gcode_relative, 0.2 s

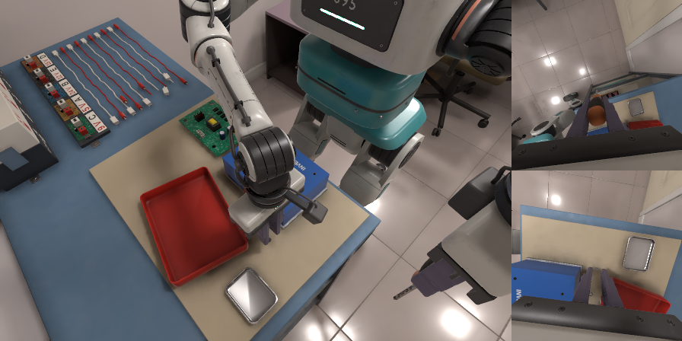R 459 128 55, 0 0 -100, 100 1 0, 21. L 406 362 253, 0 0 -100, 98 -18 0, 29. Base. Camera 615 302 614, -35 -45 -82, -74 67 -5

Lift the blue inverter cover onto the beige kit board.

T1 G91 G1 X-0.6 Y-0.9 Z33.8
T2 G91 G1 X0.0 Y0.0 Z0.0 A0.0 B0.0 C0.0 S0.1
